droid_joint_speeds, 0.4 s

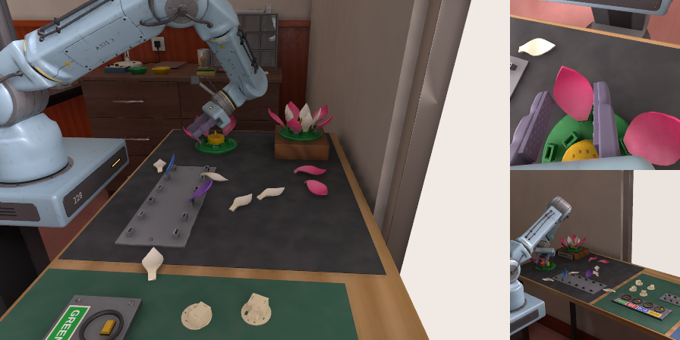R joints 1 60 46 100 -60 116 -6, 389 172 51, -74 -41 -54, -47 88 -2, 42. Torso joints 428. Camera 609 -618 324, -6 90 -44, 100 7 0

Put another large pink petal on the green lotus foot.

[0.20, -0.26, 0.08, -0.18, -0.05, 0.10, -0.16, 0.42, 0.002]
